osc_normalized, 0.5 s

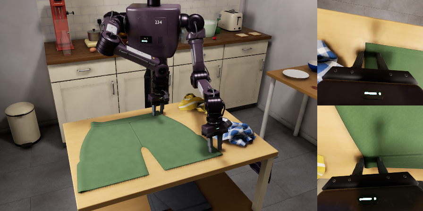R 270 45 835, -6 -6 -100, 58 -81 1, 37. L 582 339 837, 18 11 -98, 51 -86 0, 37. Base. Camera 1619 184 1597, -88 -9 -47, -10 100 0

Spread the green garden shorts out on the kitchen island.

[-0.001, 0.004, 0.006, 0.006, 0.010, 0.000, 0.54, 0.002, 0.000, -0.021, -0.001, 0.004, 0.001, 0.55, 0.000, 0.000, 0.000]
